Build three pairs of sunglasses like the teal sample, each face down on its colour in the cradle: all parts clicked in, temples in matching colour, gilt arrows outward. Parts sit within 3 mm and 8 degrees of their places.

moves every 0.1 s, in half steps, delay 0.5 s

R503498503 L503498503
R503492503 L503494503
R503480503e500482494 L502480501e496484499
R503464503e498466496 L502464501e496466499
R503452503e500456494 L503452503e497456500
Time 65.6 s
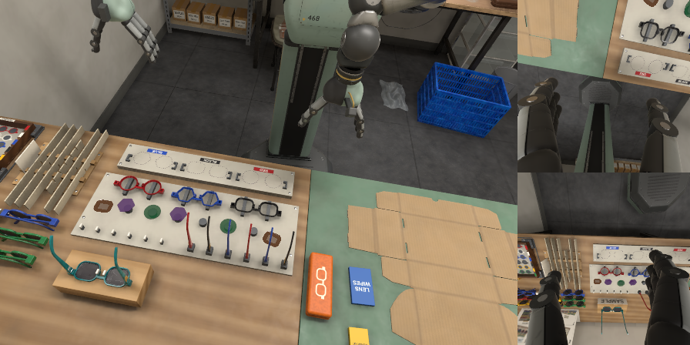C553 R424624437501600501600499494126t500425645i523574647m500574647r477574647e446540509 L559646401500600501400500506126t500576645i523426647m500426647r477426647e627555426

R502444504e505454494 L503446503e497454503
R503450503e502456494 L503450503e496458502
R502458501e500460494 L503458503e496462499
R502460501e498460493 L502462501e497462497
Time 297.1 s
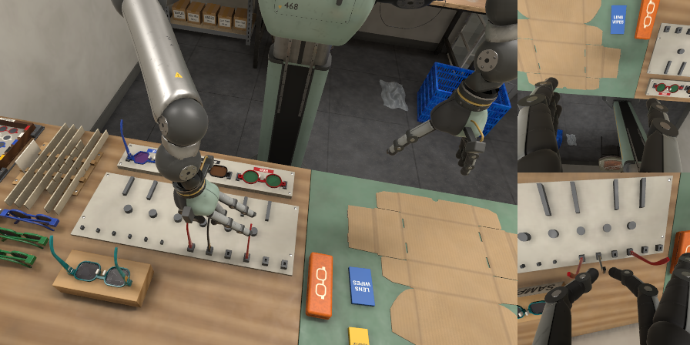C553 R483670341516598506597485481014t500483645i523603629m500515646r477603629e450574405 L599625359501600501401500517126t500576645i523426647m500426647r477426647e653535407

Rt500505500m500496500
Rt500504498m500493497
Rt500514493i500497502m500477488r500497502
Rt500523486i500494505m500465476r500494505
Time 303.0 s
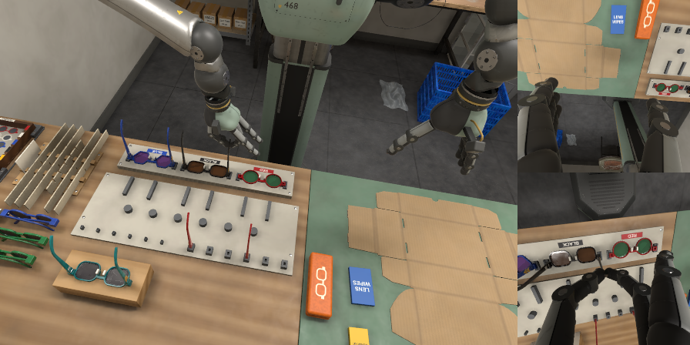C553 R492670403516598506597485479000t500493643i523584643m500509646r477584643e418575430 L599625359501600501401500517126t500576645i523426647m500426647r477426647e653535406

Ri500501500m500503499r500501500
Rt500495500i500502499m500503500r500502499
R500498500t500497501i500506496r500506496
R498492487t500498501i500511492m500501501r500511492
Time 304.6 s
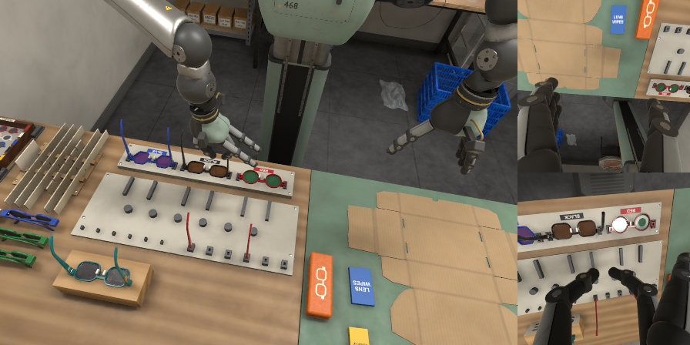C553 R484662380516598508597486480013t500484645i523602630m500515646r477601631e424569424 L599625359501600501401500517126t500576645i523426647m500426647r477426647e653535406

R471502421497500500500i500502498
R479510445
R487516470
R494512489
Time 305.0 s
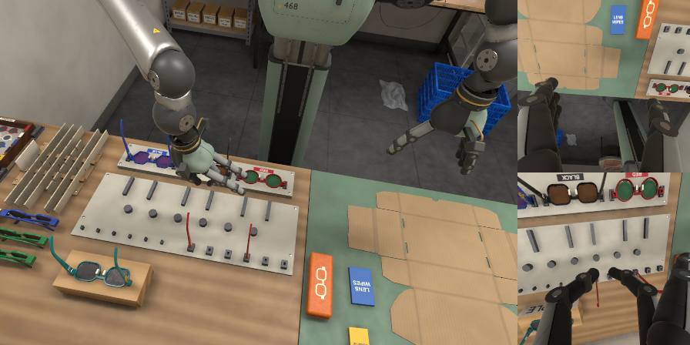C553 R476663359516598508597486480013t500484645i523601630m500515646r477603629e434569415 L599625359501600501401500517126t500576645i523426647m500426647r477426647e653535407

R497502500
hold
hold
hold
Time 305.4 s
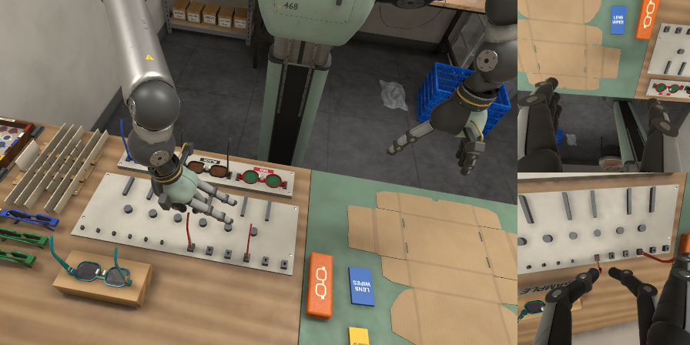C553 R471665344516598508597485481013t500484645i523601631m500515646r477603629e444571408 L599625358501600501401500517126t500576645i523426647m500426647r477426647e653535407

R499508504
R499516504498498499500
R499520504
R499518504t500501500i500502498m500499500
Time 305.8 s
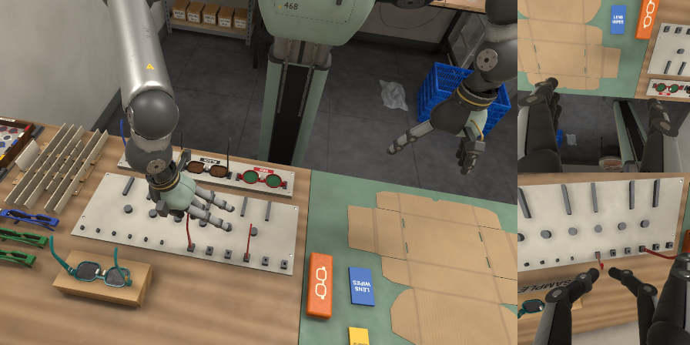C553 R470666343516598507597486481013t500484645i523601631m500515646r477603629e444571408 L599625359501600501401500517126t500576645i523426647m500426647r477426647e653535407

R502512504t500505500m500495500
hold
Ri500502498m500495500
Rt500505500m500495500
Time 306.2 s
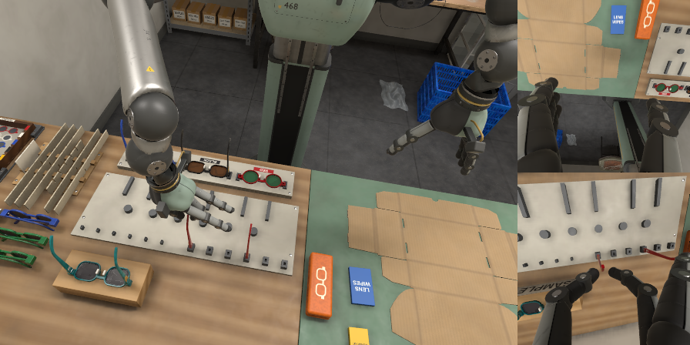C553 R470669343517598507597485482013t500484645i523601631m500515646r477603629e444573408 L599625359501600501401500517126t500576645i523426647m500426647r477426647e653535407

Rt500505500m500495500
Rm500495500
Rt500509495i500501499m500485492r500497502
R499496504t500518489i500498501m500470481r500494505
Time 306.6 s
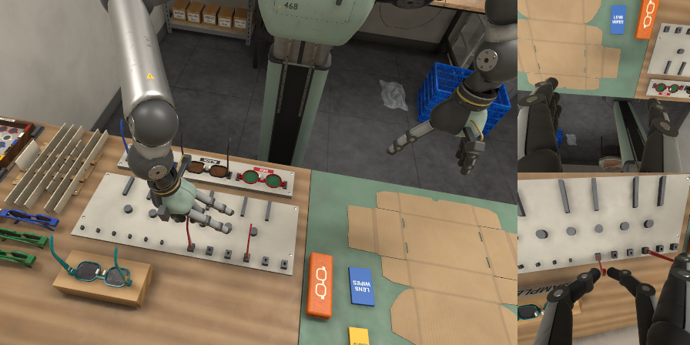C553 R471671343517598507597485482005t500488645i523601631m500510647r477603629e444574408 L599625359501600501401500517126t500576645i523426647m500426647r477426647e653535407

R499482504t500526483i500495504m500461470r500494505
R502466510i500494505m500462472r500494505
R518462537i500495503m500462472r500494505e473474519
R534468567i500497502r500493505e457476531
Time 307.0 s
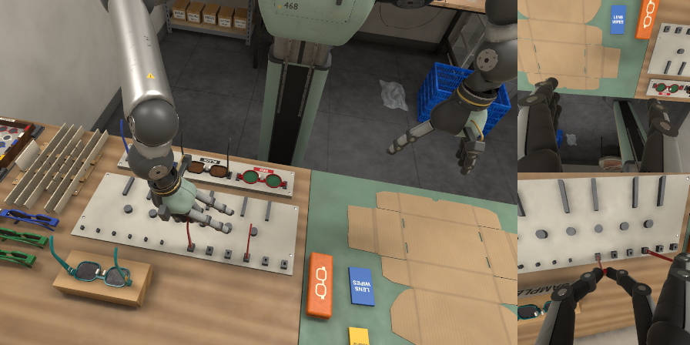C553 R471671343517598507597485482001t500490645i523600631m500509648r477603629e444574408 L599625359501600501401500517126t500576645i523426647m500426647r477426647e653535407

R544480586i500497502r500493504e449490537
R544492592i500494503r500493504e458500533
R547498595i500495503r500493504e462502531
R549498593i500496502r500493504
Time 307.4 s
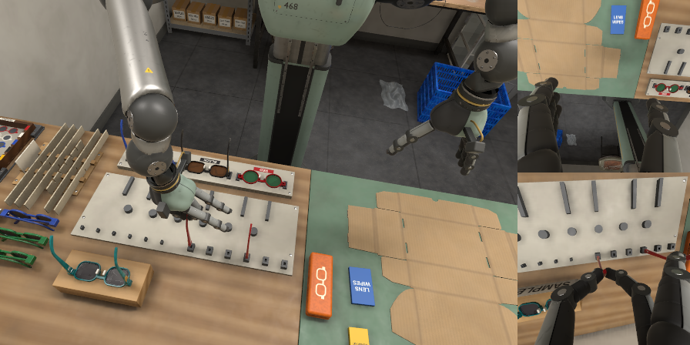C553 R472666346517598506597485482000t500492644i523592638m500507646r477595635e440570411 L599625358501600501401500517126t500576645i523426647m500426647r477426647e653535407

R549498593i500495502r500493504
R549498593r500493503
R549498593i500495502
R549498593i500496502e491502508
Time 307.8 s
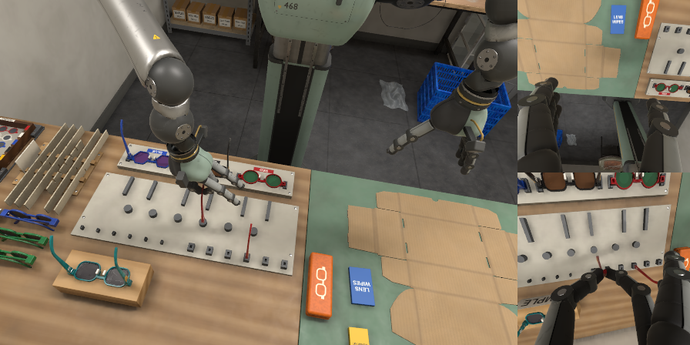C553 R482663366516598506597485482000t500492644i523586641m500507646r477587640e429569419 L599625359501600501401500517126t500576645i523426647m500426647r477426647e653535407

R544498584e499500502
R537500570e503502497
R524508548
R513514527
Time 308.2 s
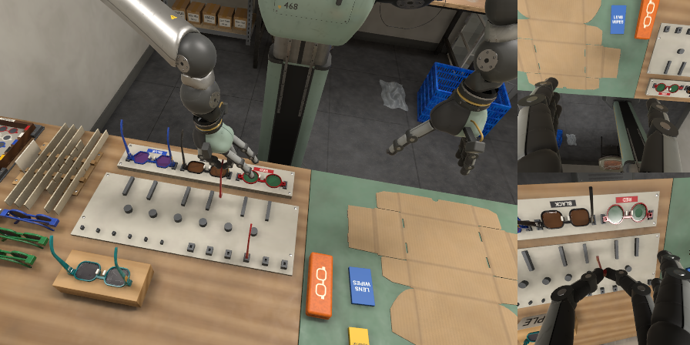C553 R492663383516598506597485482000t500492644i523581643m500507646r477579644e424571424 L599625359501600501401500517126t500576645i523426647m500426647r477426647e653535407

R505512512
hold
hold
hold
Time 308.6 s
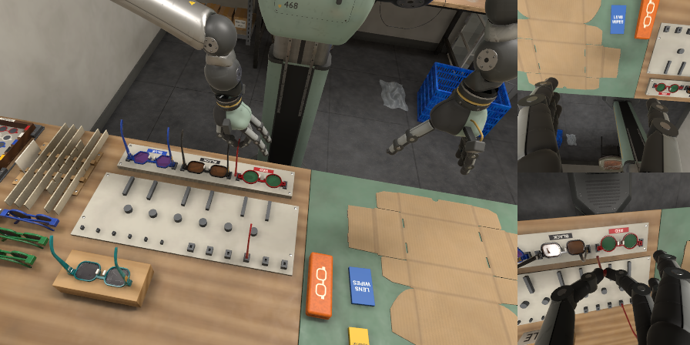C553 R500663400516598506597485482000t500492644i523578645m500507646r477578645e424571424 L599625359501600501401500517126t500576645i523426647m500426647r477426647e653535406

hold
hold
hold
R500502500
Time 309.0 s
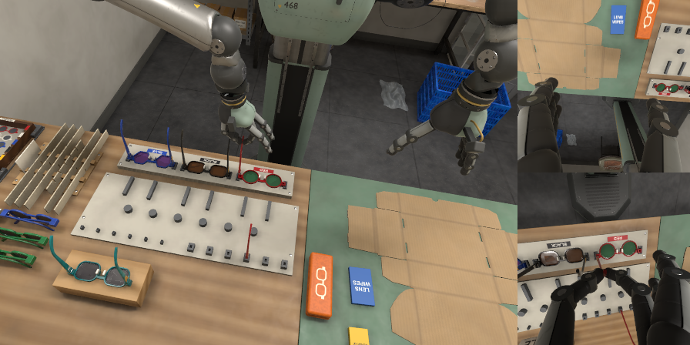C553 R501665402517598507597485481000t500492644i523578645m500507646r477578645e424572424 L599625359501600501401500517126t500576645i523426647m500426647r477426647e653535406

R500506500500500497500
R499510502
R499510502500502497500
R499510502t500524486m500461471
R499510502498500499500
R500508503
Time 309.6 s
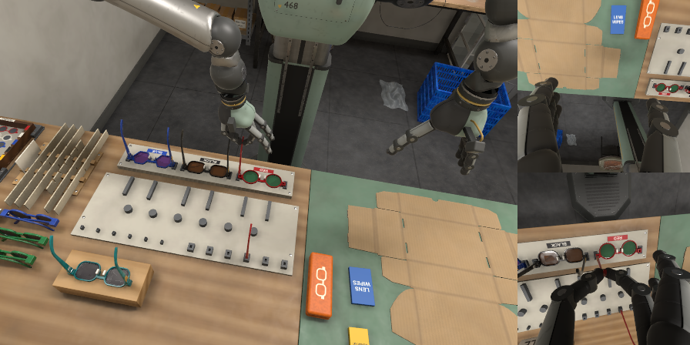C553 R502666402518598507597484481000t500492644i523578645m500507646r477578645e424573424 L599625359501600501401500517126t500576645i523426647m500426647r477426647e653535406

R500504503
hold
hold
R500504503
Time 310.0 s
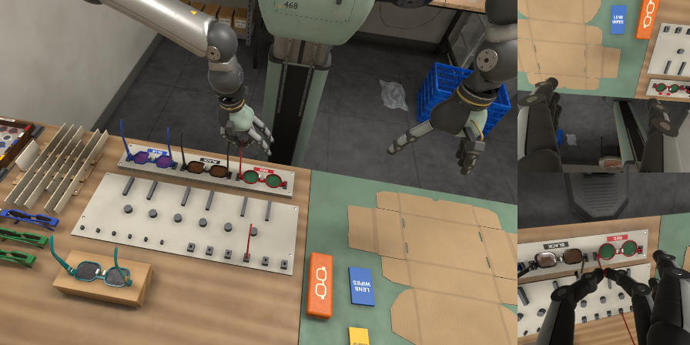C553 R501669402519598506597482481000t500492644i523578645m500507646r477578645e423575425 L599625359501600501401500517126t500576645i523426647m500426647r477426647e653535406

R500510503
R499514502
R499518502
R499518502
R497516500502500501500t500524485m500462472
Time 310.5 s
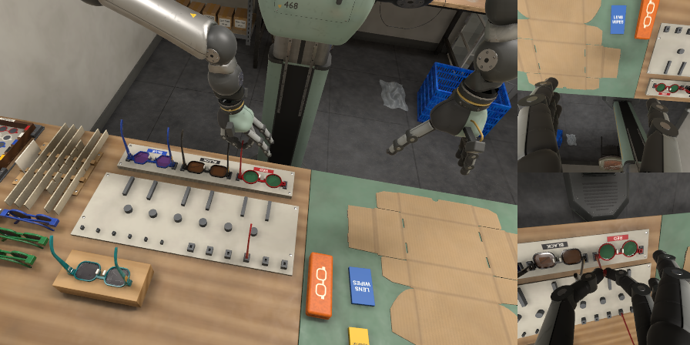C553 R501669402519598506597482481000t500492644i523578645m500507646r477578645e423575425 L599625359501600501401500517126t500576645i523426647m500426647r477426647e653535406

hold
hold
R499506502t500518491m500468481
R500498503t500506498m500488495
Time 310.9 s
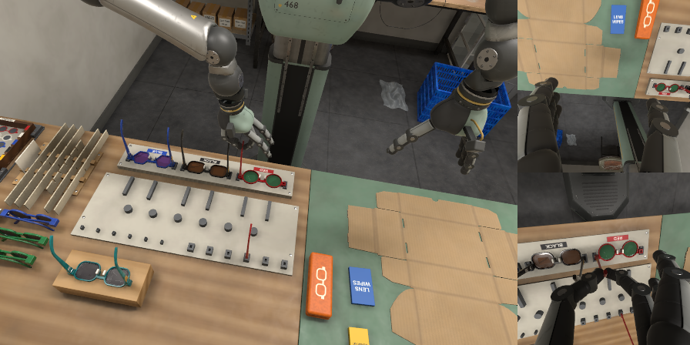C553 R502670402519598506597482481000t500493643i523578645m500507646r477578645e423576424 L600625359500600501401500517126t500576645i523426647m500426647r477426647e653535406

R500498503t500499500m500499500
Rt500499500m500500499
Rm500500499
R500500503t500499499m500500499
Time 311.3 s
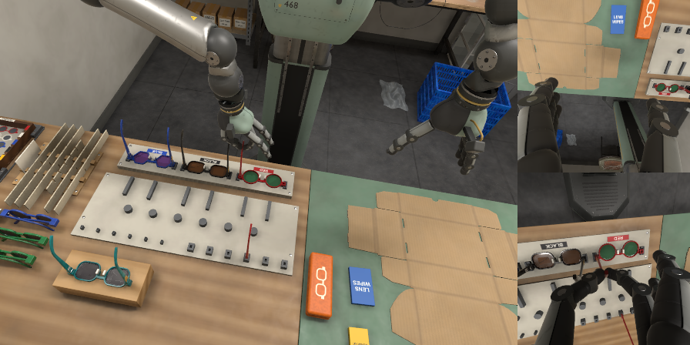C553 R501670402519598507597482481000t500494642i523578645m500508646r477578645e423576424 L599625359501600501401500517126t500576645i523426647m500426647r477426647e653535406

Rt500497500i500502499m500502500r500502499
Rt500495500m500504500
hold
Rt500498500m500502500
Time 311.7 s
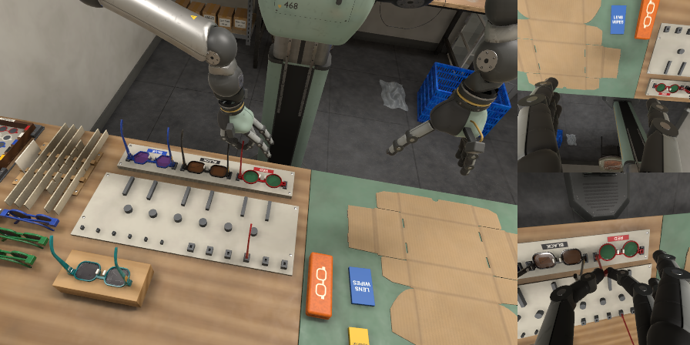C553 R501670402519598507597483481001t500491643i523578645m500510646r477578645e423576424 L599625359501600501401500517126t500576645i523426647m500426647r477426647e653535406

hold
R500496500
R496492489
R495484475t500499501i500508496m500501500r500508496
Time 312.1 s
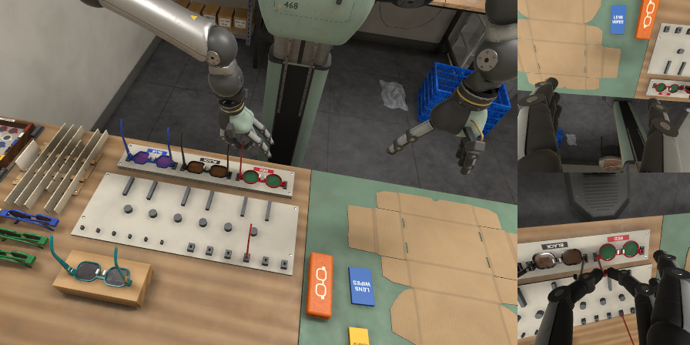C553 R501670402519598507597483481007t500488643i523579644m500512646r477579644e423576424 L599625359501600501401500517126t500576645i523426647m500426647r477426647e653535406

R497464470t500498501i500513492r500512493
R501452466t500497501i500514492r500517490
R506466441t500498501i500513491r500514491e525474477
R511490414t500498501i500510493r500511492e546484460
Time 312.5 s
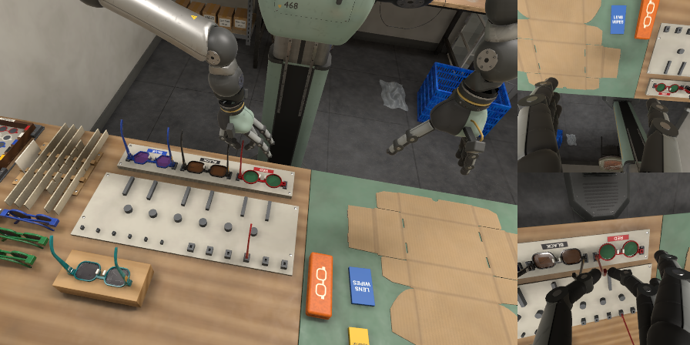C553 R501669401519598507597483481009t500487643i523580644m500514646r477579644e424576424 L599625359501600501401500517126t500576645i523426647m500426647r477426647e653535406

R512502401500500503500i500508494r500507495
R512502399
R511502403
R511502403i500501499r500501499
